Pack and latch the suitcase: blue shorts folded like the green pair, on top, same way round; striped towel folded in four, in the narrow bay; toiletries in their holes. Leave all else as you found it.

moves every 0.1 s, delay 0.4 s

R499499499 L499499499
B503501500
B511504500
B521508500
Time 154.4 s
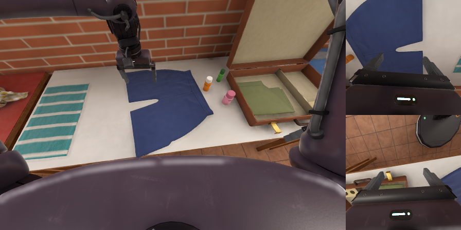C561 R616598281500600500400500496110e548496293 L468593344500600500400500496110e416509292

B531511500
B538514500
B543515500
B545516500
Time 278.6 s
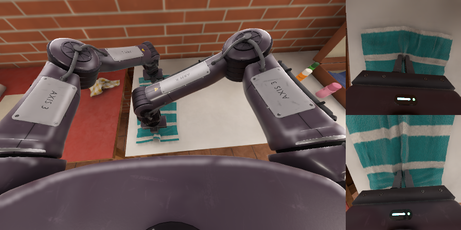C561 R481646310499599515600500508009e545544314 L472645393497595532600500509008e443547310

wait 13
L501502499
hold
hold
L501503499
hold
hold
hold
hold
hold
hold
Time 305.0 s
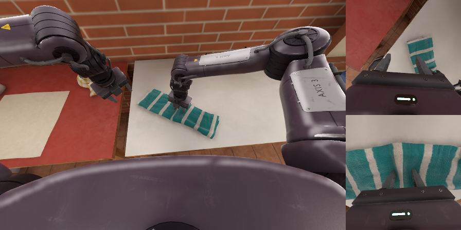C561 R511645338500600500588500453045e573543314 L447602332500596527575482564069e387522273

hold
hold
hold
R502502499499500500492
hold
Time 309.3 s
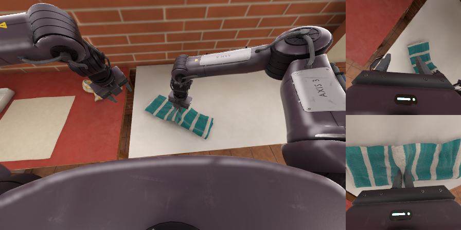C561 R512644337500600500588500453008e574543313 L447601331500596527575482564069e387523273

R501479498e498481500 L501479499e501480502
R501480499e498481501 L501479499e501480502
R501479500e498481501 L501479499e501480502
R501480500e498481501 L501480499e502480503
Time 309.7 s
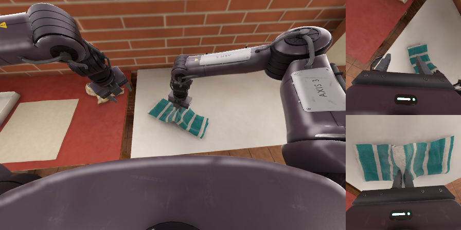C561 R511644337500600500588500453008e574543313 L447601331500596527575482564069e387523272

R501480499e498481501 L501480499e502480503
R501478498e498480500 L501478499e502479502
R501479498e498481500 L501479499e501480502
R501484499e497484501 L502484498e501481503
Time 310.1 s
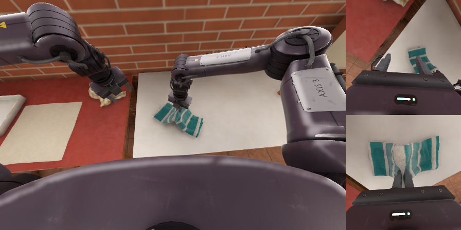C561 R511644337500600500588500453008e574543313 L447601331500596527575482564069e387523272

R501491499e497489501 L501491498e501487504
R501497499e497497501 L501496499e501495503
R501499499
L501499499
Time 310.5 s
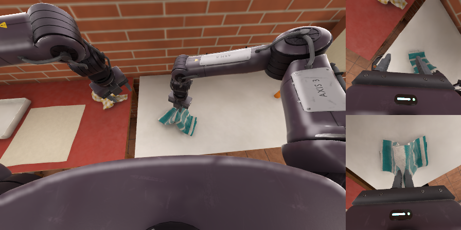C561 R511645337500600500588500453008e574543313 L447601331500596527575482564069e387523273

hold
hold
hold
hold
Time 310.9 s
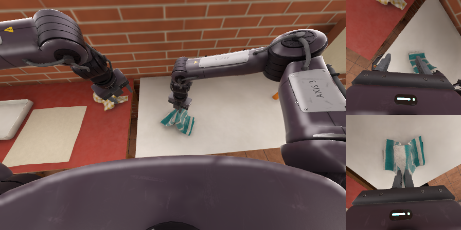C562 R511646337500600500588500453008e574544313 L447603331500596527575482564069e387523273

R501492499
R500484499500501500500
R500475498
R501470498500502500500
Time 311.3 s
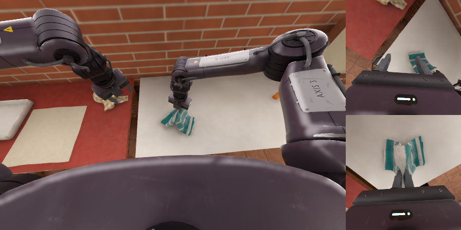C561 R511646337500600500588500453008e574543313 L447603331500596527575482564069e387523273

R501469498e501481497
R501469499500502500500e498475496
R501471499500502500500e497478496
R501472499500503500500e499483496
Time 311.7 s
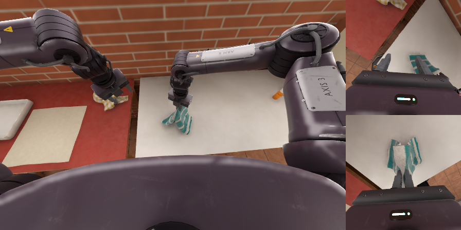C562 R511638337500600500588500452008e575540313 L447603331500596527575482564069e387523273

R504473500501507500500e503482494
R508473502502510501500e506479492
R512473504502512501500e510482491
R515474505503512501500e510482490
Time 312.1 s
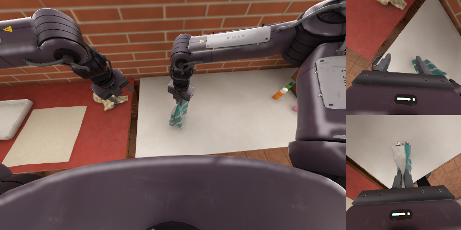C561 R511626337500600500586500450008e576531311 L447603331500596527575482564069e387523273

R517476505503512501500e510482489
R518478506502512501500e511486490
R518482505502512501500e511491491
R517485505502512501500e510491491
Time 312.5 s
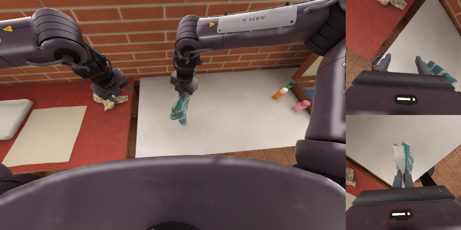C561 R515614339499600503578502437008e579522307 L447603331500596527575482564069e387522273

R517486505502512501500e508489490
R517487505502512501500e510492491
R517488504502512502500e512498493
R517489504502512502500e512499493
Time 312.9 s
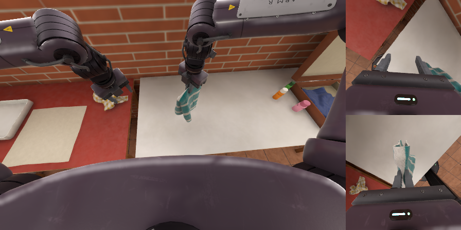C561 R522605342499600507566506425008e585515302 L447603331500596527575482564069e387523273

R518489505502512501500
R519490505502512501500
R519491505503512502500
R519492505503512502500
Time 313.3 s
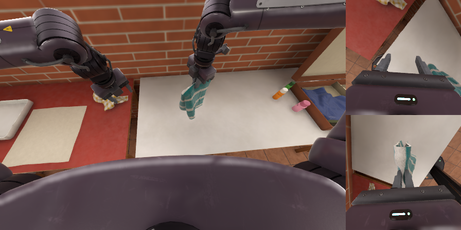C561 R529600344498600509551509414008e590512298 L447603331500596527575482564069e387523273

R520492505502512502500
R520494505502512501500
R518496504502511501500
R516497503502509501500
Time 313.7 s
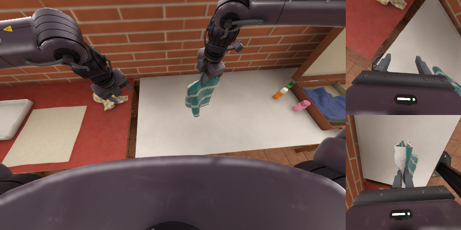C561 R537596347498599513535513407008e596512294 L447603331500596527575482564069e387523273

R512498502501507501500
R509498501501505501500
hold
R501499499
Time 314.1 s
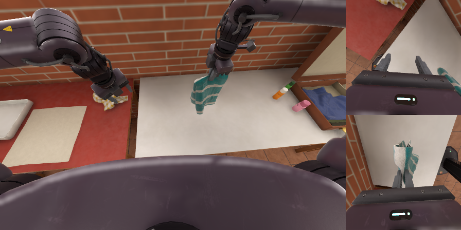C561 R546594350498599516518517403008e603514290 L447603331500596527575482564069e387523273

R500499499500501500500
hold
hold
hold
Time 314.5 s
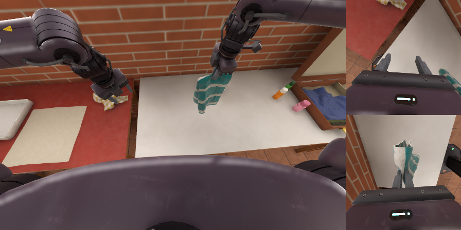C561 R548594350498598517513517402008e604514289 L447603331500596527575483564069e387523273

hold
hold
hold
hold
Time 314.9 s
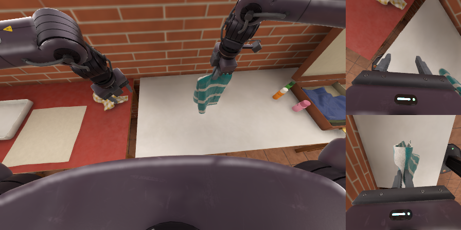C561 R548594350498599517513517402008e604514289 L447603331500596527575483564069e387523273

hold
hold
hold
hold
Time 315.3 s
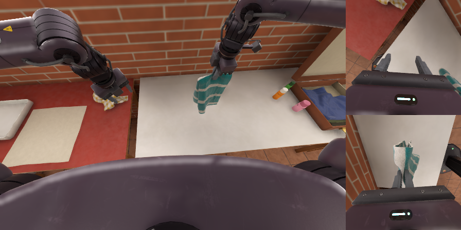C561 R548594350498599517513517402008e604514289 L447603331500596527575483564069e387523273

hold
hold
hold
hold
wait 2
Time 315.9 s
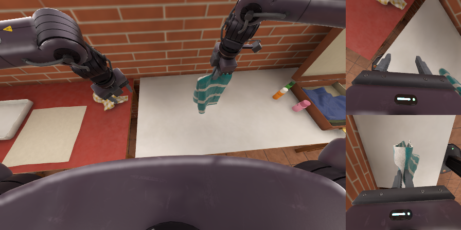C561 R548594350498599517513517402008e604514289 L447603331500596527575483564069e387523273

hold
B500497500
B501493500
B501490500
B501487500
B501483500
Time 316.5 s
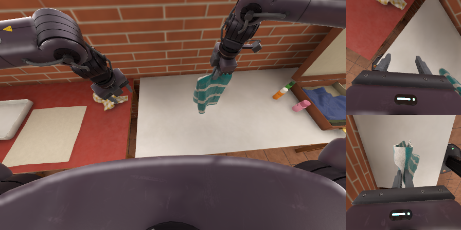C561 R548594350498599517513517402008e604514289 L447603331500596527575482564069e387523273

B502479500
B502477500
B502474500
B503471500
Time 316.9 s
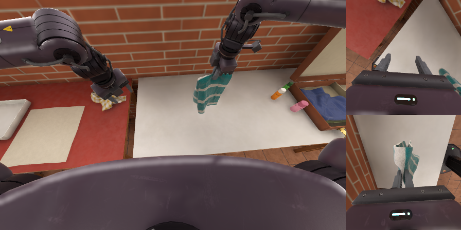C561 R548594351499599517513517402008e605514289 L447603331500596527575482564069e387523273

B503468499
B503465499
B503462500
B504460500
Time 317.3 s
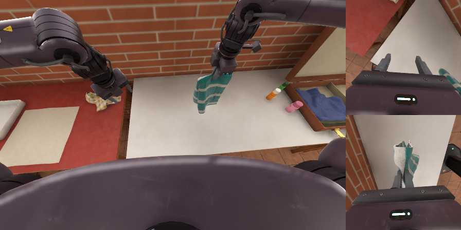C561 R548594351498599517513517402008e603514289 L447603331500596527575482564069e386523273

B504457500
B504454500
B505452500
B505450499
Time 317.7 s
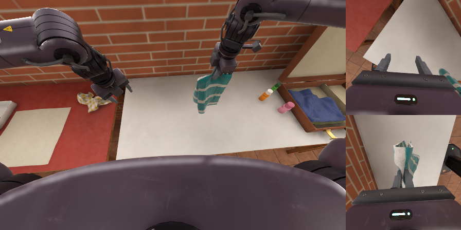C561 R548594350498599517513517402008e602514289 L447603331500596527575482564069e385523273

B505447499
B505445500
B505443500
B505441500
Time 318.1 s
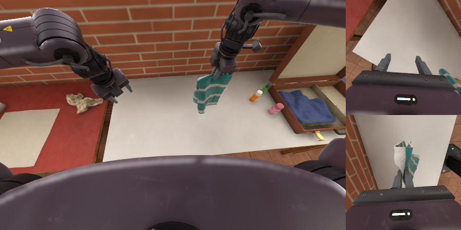C561 R548594351498599517513517402008e602514289 L447603331500596527575482564069e384523273

B505440500
B505439500
B506437499
B506435499
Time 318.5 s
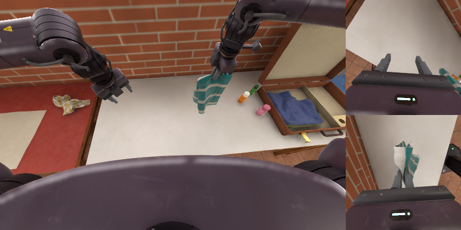C561 R548594350498599517513517402008e601514289 L447603331500596527575482564069e384523273

B506434500
R501500499 B506434500
B506433500
B506432499
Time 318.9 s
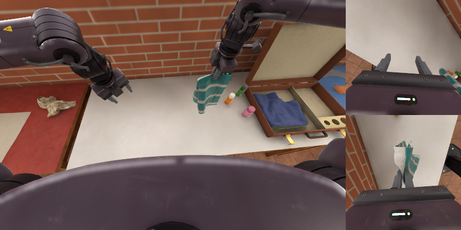C561 R548594351498599517513517402008e601514289 L447603331500596527575482564069e384523273

B506431499
B506431500
B506431500
B507431500
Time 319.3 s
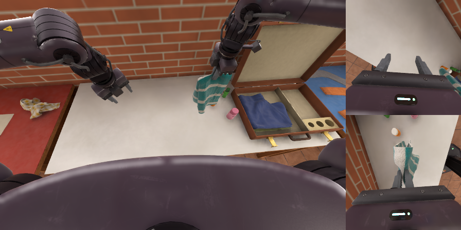C561 R548594350498599517513517402008e604514289 L447603331500596527575482564069e387523273

B507431499
B506432499
B506432500
B506432500
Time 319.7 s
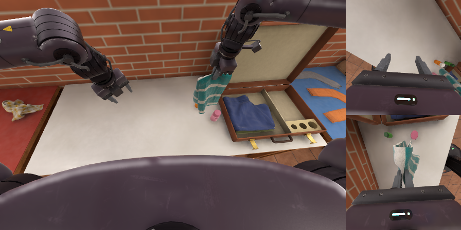C561 R548594351498599517513517402008e600514289 L447603331500596527575483564069e383523273

B506433500
B506435499
B506436500
B506436500
